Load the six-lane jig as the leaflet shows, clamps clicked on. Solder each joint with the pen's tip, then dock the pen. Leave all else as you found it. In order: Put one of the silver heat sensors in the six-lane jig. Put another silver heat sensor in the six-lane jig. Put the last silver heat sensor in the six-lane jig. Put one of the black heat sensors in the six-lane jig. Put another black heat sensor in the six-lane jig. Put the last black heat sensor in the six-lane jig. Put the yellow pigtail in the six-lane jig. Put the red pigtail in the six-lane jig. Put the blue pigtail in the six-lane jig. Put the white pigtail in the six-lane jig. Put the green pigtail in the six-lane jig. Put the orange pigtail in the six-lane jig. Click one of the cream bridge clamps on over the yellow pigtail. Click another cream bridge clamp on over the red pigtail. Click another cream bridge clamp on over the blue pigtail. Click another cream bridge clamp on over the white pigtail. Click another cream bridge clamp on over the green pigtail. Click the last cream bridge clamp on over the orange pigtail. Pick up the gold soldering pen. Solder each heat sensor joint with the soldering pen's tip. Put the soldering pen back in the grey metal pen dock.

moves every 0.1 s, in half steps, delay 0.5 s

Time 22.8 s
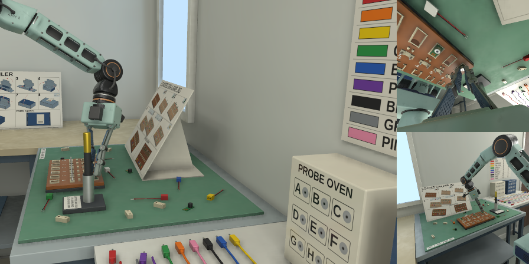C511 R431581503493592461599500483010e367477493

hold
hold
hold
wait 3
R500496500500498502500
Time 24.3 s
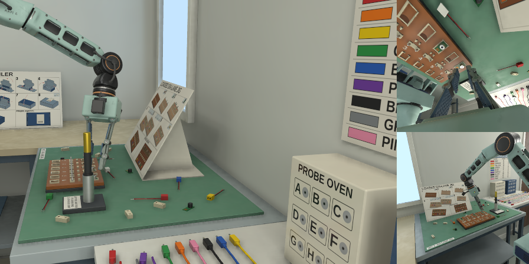C511 R432576505495593464600506501023e366475490

R529500547515420506500
R527500547514422504500
R527502545514420502500
R527504545512420499500
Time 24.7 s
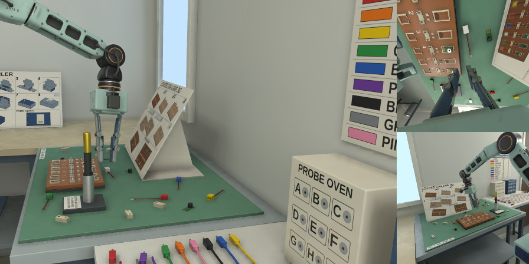C511 R437574514500597475586513549023e369474487

R527510545511418495500
R524520541509424493500
R517530528507448495500
R510536515504474496500
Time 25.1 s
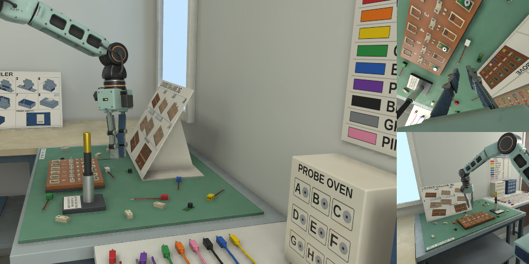C511 R444574525506599489534508594023e372475484

R505524509502490498500
hold
hold
hold
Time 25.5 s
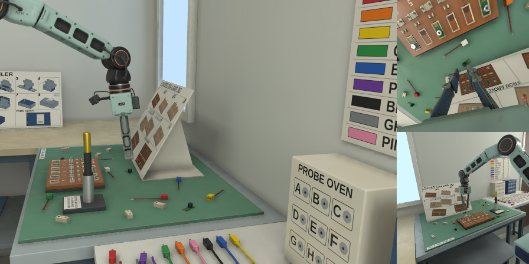C511 R449577535512599502477500597023e376476482

R500504498500484500500
R498510498500468500500
R498512498500464500500
R498514498500468500500
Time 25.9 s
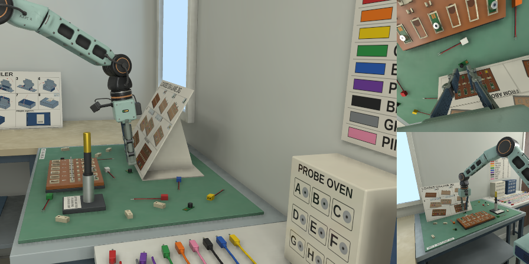C511 R450581536513599504470500595023e378477482

R500520498500480500500
R500522500
R500514502
R500504500
